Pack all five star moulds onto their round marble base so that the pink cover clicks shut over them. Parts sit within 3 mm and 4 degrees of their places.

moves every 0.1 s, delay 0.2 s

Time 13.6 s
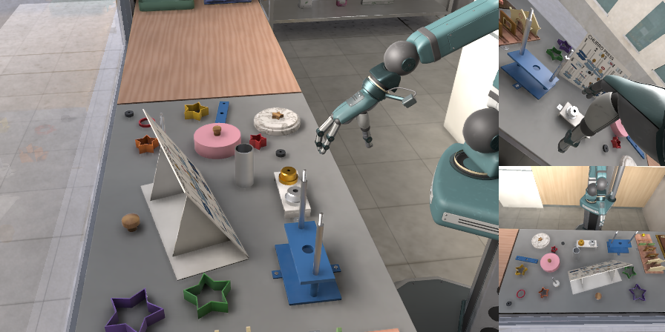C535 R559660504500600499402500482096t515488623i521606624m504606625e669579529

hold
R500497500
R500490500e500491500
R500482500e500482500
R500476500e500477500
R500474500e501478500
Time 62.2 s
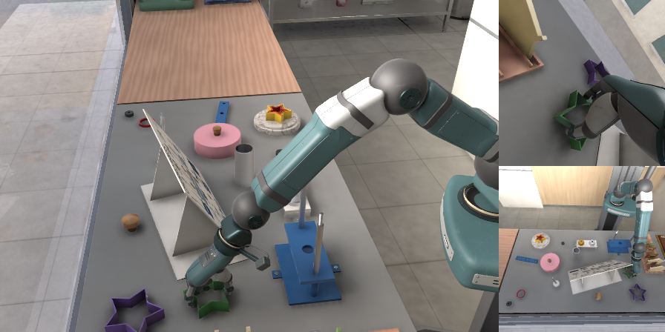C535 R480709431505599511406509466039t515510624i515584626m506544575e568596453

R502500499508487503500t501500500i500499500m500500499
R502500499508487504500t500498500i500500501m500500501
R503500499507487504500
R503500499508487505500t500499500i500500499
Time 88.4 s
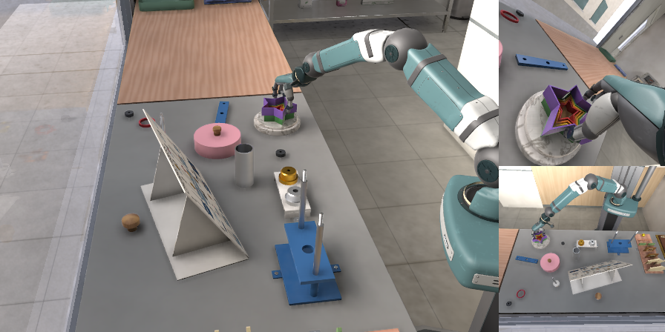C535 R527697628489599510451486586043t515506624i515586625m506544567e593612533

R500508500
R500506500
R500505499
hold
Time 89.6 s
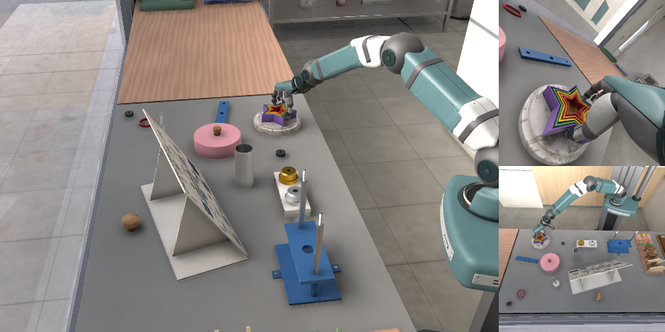C535 R527702628490599511450485585045t514505624i515586625m506544567e593614533

Rt501494500i500507500m500500503
Rt500497500i500504500m500500505
Rt500499500i500502500m500500505
Rm500500504
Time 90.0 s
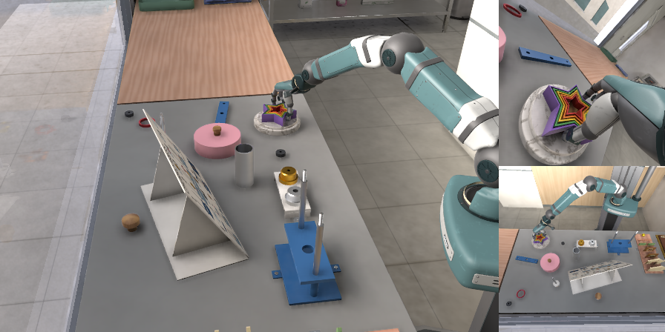C535 R527702628490599511450485585053t515500624i515593625m506543570e593614533

hold
hold
hold
R500492500
R498482499t500507500i500493500
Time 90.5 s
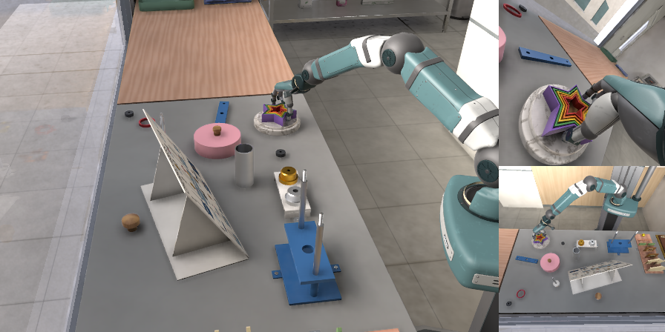C535 R527702628490599511450485585053t515500624i515593625m506543574e593614533

R491474494502498501500t500513500i500487500
R482471487504496502500t500513500i500487500
R471475479507494503500t500512500i500488500
R462482472508492505500t500509500i500495500
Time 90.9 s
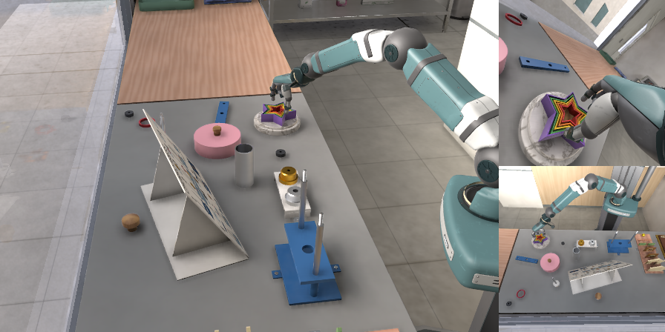C535 R523692625488598514448482583037t515511624i515582625m506543574e593608530

R457488469508492505500t500502500i500495500
R456490469507491504500t500502500
R455493469504491502500t500499500
R454494469501492501500t501503500i501496500m500500498
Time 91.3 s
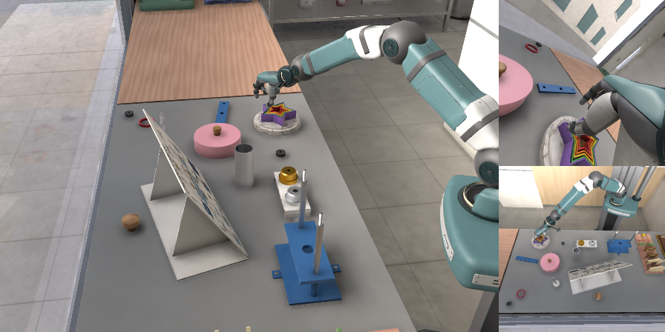C535 R507686613480595523440470574027t515517624i515575625m506543574e588603523

R454497469498492498500t500501500i500498500m500500501
R454499469496492496500t500504500i500496500m500500499
R457501472496492495500t500501500i500502500m500500501
R462503475496493495500i500502500
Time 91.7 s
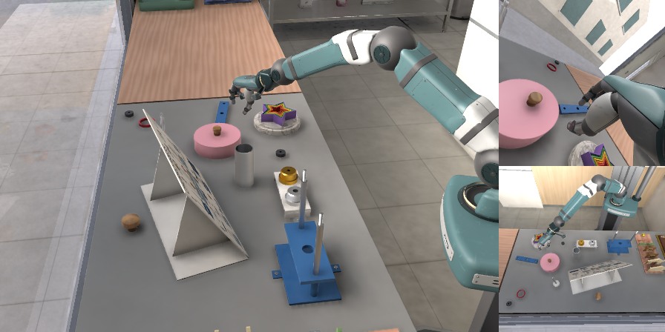C535 R490684602479596520432471567024t515519624i515572625m506543573e582605520

R472505482497495496500t500499500
R482507488498497497500
R491507493
R497505497
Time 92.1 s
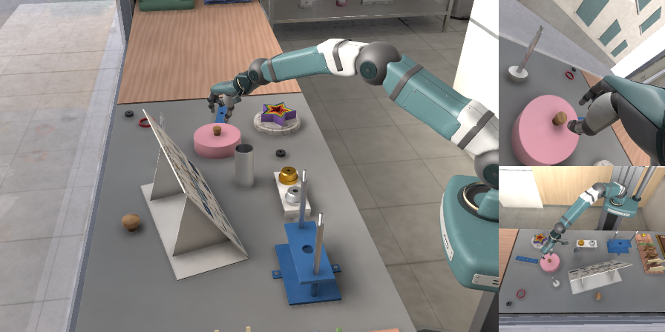C535 R476687592485598513424480562024t515520624i515574625m506543574e574614517

hold
R500501500
R500501500500500500500
R500500500
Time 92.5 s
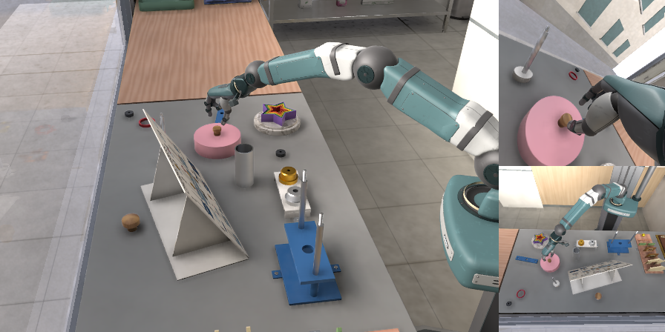C535 R475688591485598512424480562024t515519624i515574625m506543574e573615517

R500501500
R500508500
R500517500
R500522500
R500522500t500505500i500495500
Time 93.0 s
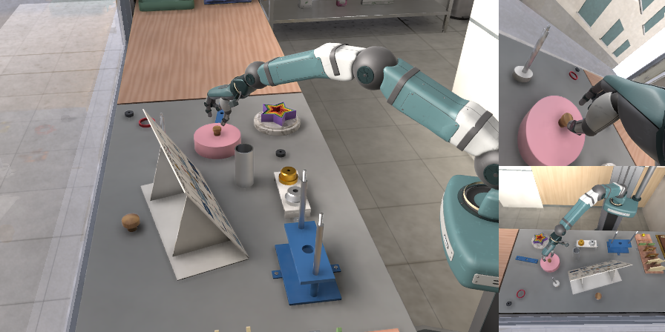C535 R475690591485598512424480562024t515519624i515574625m506543574e573617517

R500517499
R500510500t500505500i500495500
R501504500t500504500i500495500
Rt500504500i500495500
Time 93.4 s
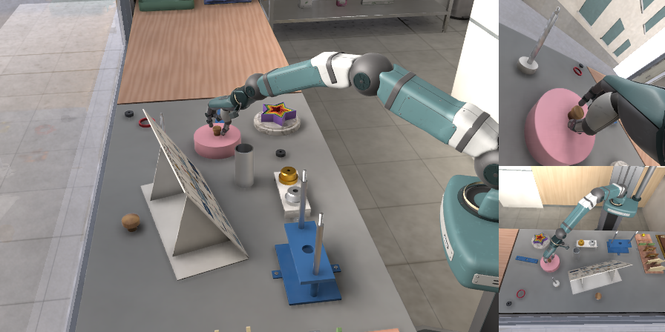C535 R475698591485598512424480562019t515523624i515571625m506543574e572620518

R500500500t500504500i500495500
Rt500504500i500500499
Rt500504500i500501500
Rt501512497i502487497m500500499
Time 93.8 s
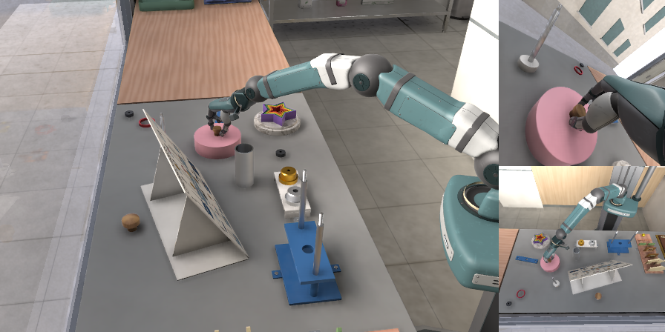C535 R475699591485598512424480562012t515527624i515566626m506543574e572621518

Rt502524491i504473490m500500497
Rt503533485i506464483
Rm500500497
Rt504532486m500500497
Rm500500497
Rm500500497
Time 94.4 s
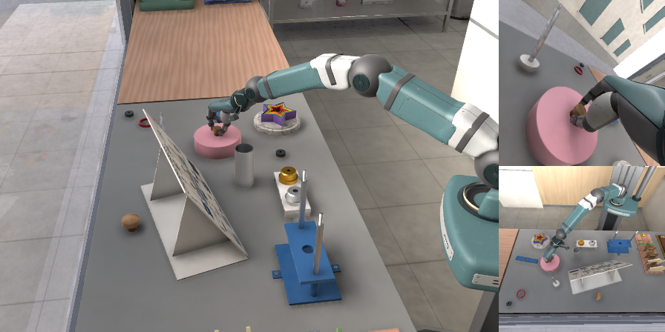C535 R475699591485598512424480562008t515531624i516564625m506543569e572621518

hold
Rm500500497
hold
R501498500m500500497
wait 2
Rm500501499
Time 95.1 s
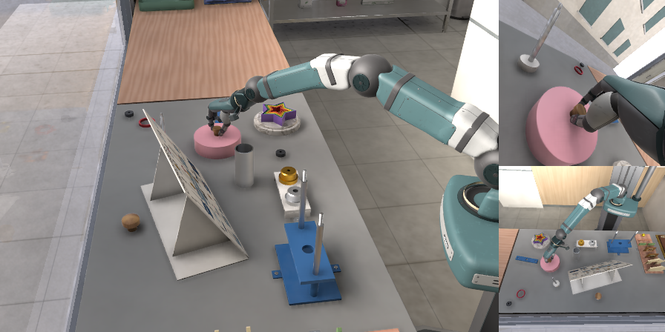C535 R475699591485598512424480562008t515531624i516564625m506544564e572621518

hold
R500494500
R500486500
R503475501500501501500
R508464504501501501500
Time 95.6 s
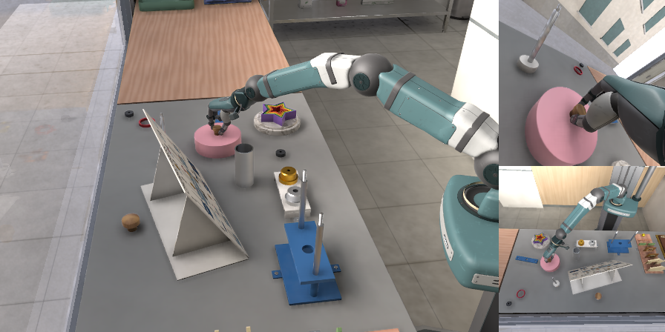C535 R475697591485598512424480562008t516531624i516564625m506544563e572619518

R518461511502503502500
R529467519504505504500
R538477525505506505500
R543486528505507505500
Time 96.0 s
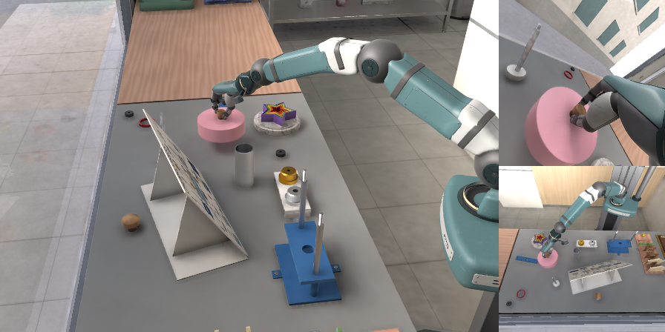C535 R482683596481597516427475564008t516531624i516564625m506544563e578608517

R545493529504508504500
R546496530502508502500
R545498531499508499500
R545500532496508497500
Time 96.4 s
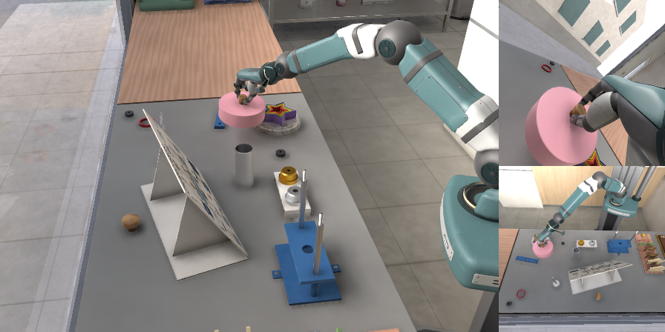C535 R500679608478595524436468570008t516531624i516564625m506544563e587600520

R543503531495508496500
R539504528495507496500
R532504522495505496500
R523504516496504497500
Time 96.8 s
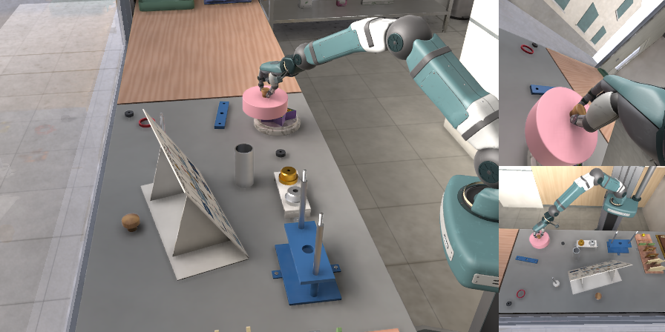C535 R518680621485597520443475579008t516531624i516564625m506544563e593601525

R514505510
R506505505
R502503501
R501500500500500500500
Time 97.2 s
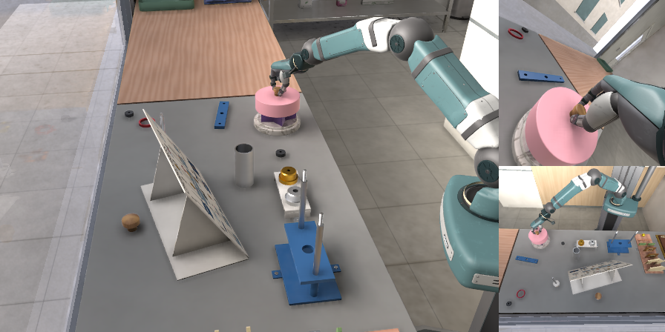C535 R524683626489598517446480582008t516531624i516564625m506544563e594603528

R501499500
hold
hold
hold
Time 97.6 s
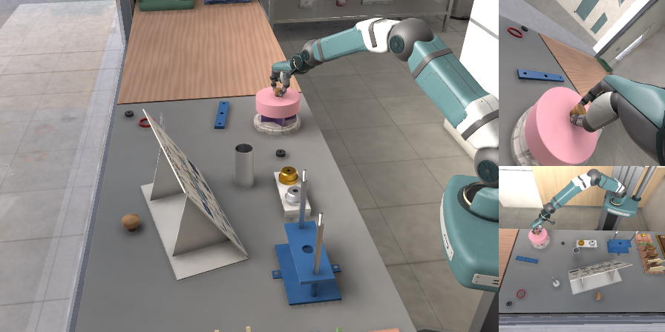C535 R524683626489598517446480582008t516531624i516564625m506544563e594603528

hold
hold
R500500499
hold
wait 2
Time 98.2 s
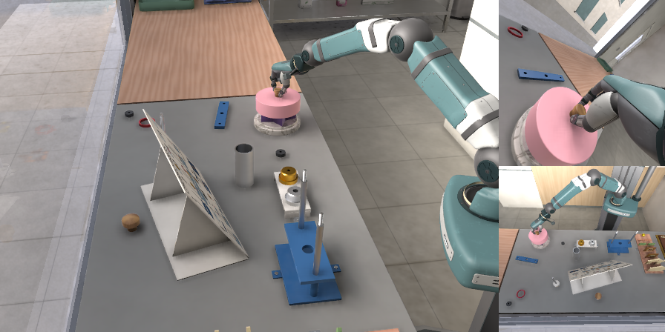C535 R524683626489598517446480582008t516531624i516564625m506544563e594603528

R500505500501500500500
R500511500
R500516500501500500500
R501517500
R501515500501500500500
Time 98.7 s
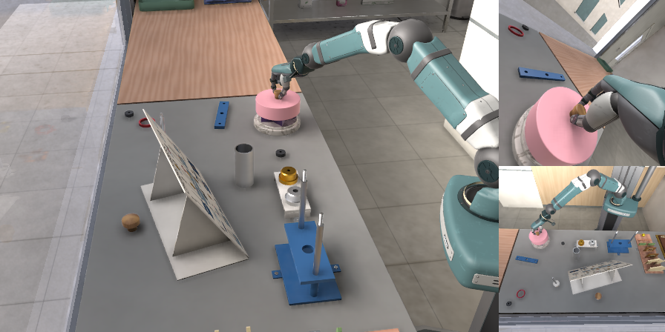C535 R524687626488598517446479581008t516531624i516564625m506544563e594605529

R500513499
R500511499
R500510500
R500510500
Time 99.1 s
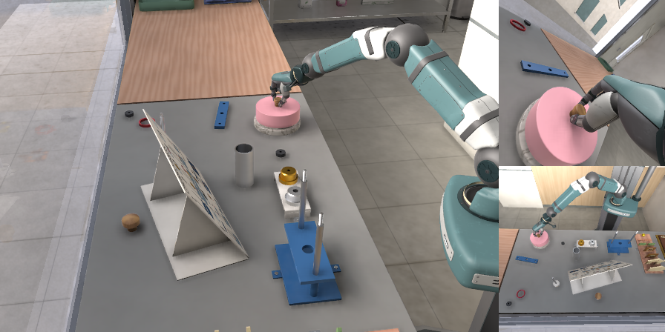C535 R524693626488598518445478581008t516531624i516564625m506544563e593607530

R500514500
R500517500
R500519500
hold
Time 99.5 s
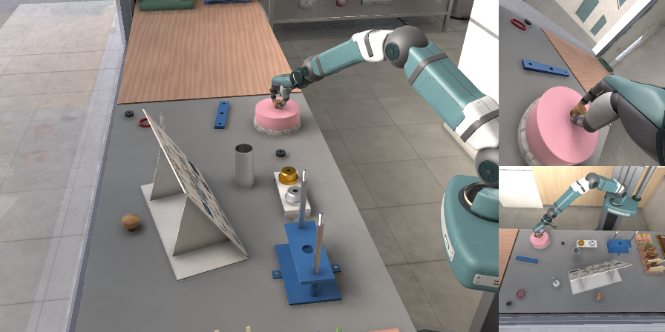C535 R524694626488598519446478581007t515533623i516565625m506544563e592609531

R500518501
hold
R500518501500500500500
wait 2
R500514501
R500509501
R500505501
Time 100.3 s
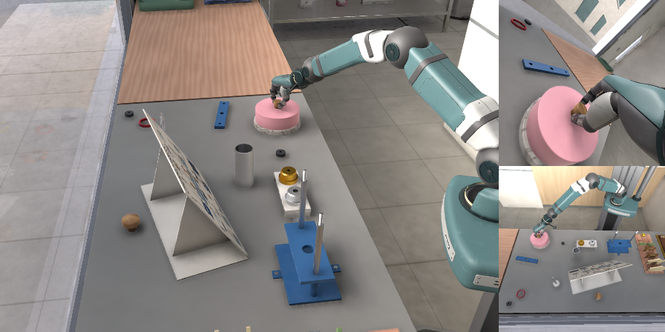C535 R524695626488597519446478581007t515533623i515566625m506544563e592609531

R500501501
R501499501
R501497501
R500497500
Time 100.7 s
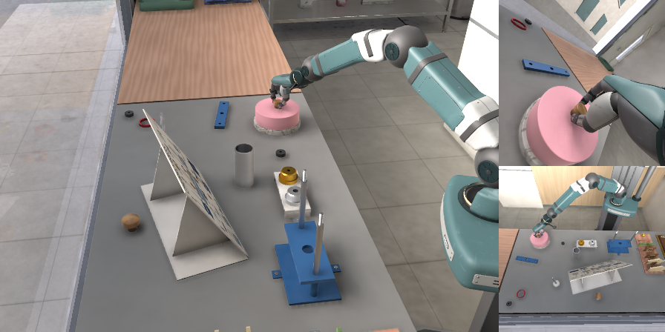C535 R524694626488598518446479581007t516533623i516565625m506544563e593608530

hold
hold
hold
R500495500
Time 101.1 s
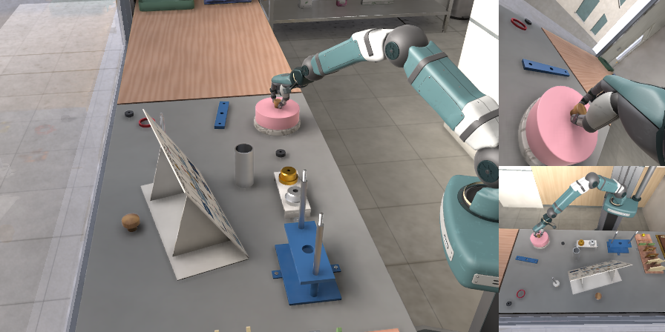C535 R524694626488598518446478581007t516532623i516565625m506544563e593608530

R500492500
R500492500
R500495500t503531486i506466484
R500498500
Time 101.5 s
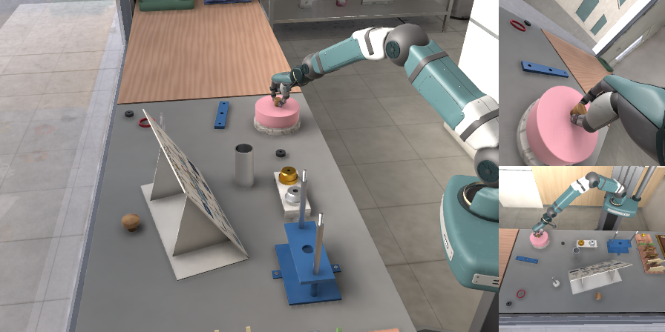C535 R524692626488598518446478581007t516532623i516565625m506544563e593607530

hold
hold
R501502500
R501506500
R500508500
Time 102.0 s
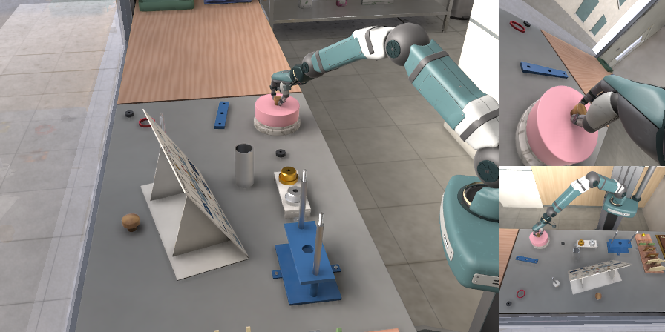C535 R524691626488598518446478581007t515532623i515565625m506544563e593607530

R500508500
R500508500
R501510500
R500513500
